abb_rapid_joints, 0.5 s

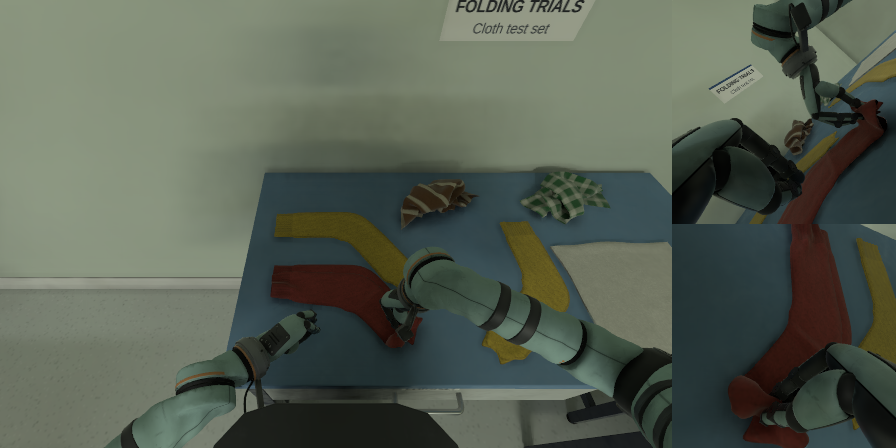R joints 28 38 -51 116 73 -107 59, 320 -129 840, -34 -27 -90, 70 57 -44, 1, tips 13 30 106, 18 43 106, 3 44 105. L joints -10 31 -40 126 20 -27 8, 302 42 882, 40 -41 -82, -58 58 -57, 0, tips 11 -35 103, 19 -41 105, 4 -40 105. Torso joints 320. Base. Head 0 48. Camera 97 0 1444, 63 0 -78, 0 -100 0
T_ROB_R: MoveAbsJ [28.2,37.9,-50.6,116.3,72.7,-106.7,59.0], vmax, fine, tool0;
T_ROB_R: g_MoveTo 0.7;
T_ROB_R: Set_thumb [13.2,29.7,106.0];
T_ROB_R: Set_index [18.2,42.6,105.6];
T_ROB_R: Set_middle [3.5,43.6,105.1];
T_ROB_L: MoveAbsJ [-10.4,30.8,-39.7,126.1,19.8,-26.8,8.2], vmax, fine, tool0;
T_ROB_L: g_MoveTo 0.0;
T_ROB_L: Set_thumb [11.4,-34.6,103.0];
T_ROB_L: Set_index [19.1,-40.7,105.1];
T_ROB_L: Set_middle [3.6,-40.4,104.8];
Set_torso [320.0];
Set_base [0.0,0.0,0.0];
Set_head [0.0,48.1];

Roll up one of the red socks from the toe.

T_ROB_R: MoveAbsJ [33.1,35.6,-52.6,111.5,80.2,-113.0,63.0], vmax, fine, tool0;
T_ROB_R: g_MoveTo 0.0;
T_ROB_R: Set_thumb [19.0,74.6,78.0];
T_ROB_R: Set_index [14.1,16.0,88.8];
T_ROB_R: Set_middle [4.3,29.9,97.3];
T_ROB_L: MoveAbsJ [-10.5,30.8,-39.8,126.2,19.8,-26.8,8.2], vmax, fine, tool0;
T_ROB_L: g_MoveTo 0.5;
T_ROB_L: Set_thumb [11.4,-36.8,102.5];
T_ROB_L: Set_index [19.3,-41.7,104.6];
T_ROB_L: Set_middle [3.7,-40.1,104.0];
Set_base [0.1,0.0,0.0];
